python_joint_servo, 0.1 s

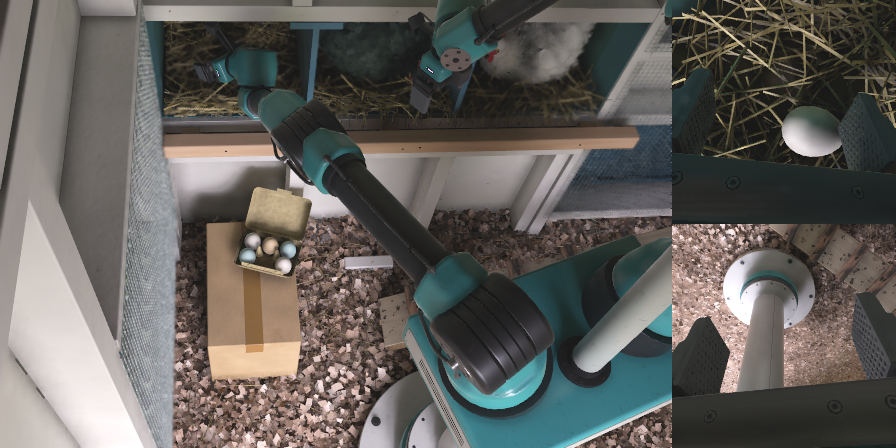R joints -30 42 116 -30 36 37, 530 0 900, 0 0 -100, 34 -94 0, 94. L joints 12 91 40 -128 17 -63, 968 303 652, 77 22 -59, 30 -95 3, 94. Camera -242 655 1929, 46 -29 -84, -40 -91 9
right.servo_j([-0.524, 0.739, 2.022, -0.530, 0.629, 0.646])
right.gripper.move(0.094)
left.servo_j([0.217, 1.581, 0.696, -2.232, 0.302, -1.100])
left.gripper.move(0.094)

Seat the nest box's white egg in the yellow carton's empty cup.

right.servo_j([-0.523, 0.739, 2.022, -0.529, 0.628, 0.645])
left.servo_j([0.208, 1.638, 0.592, -2.274, 0.255, -1.141])
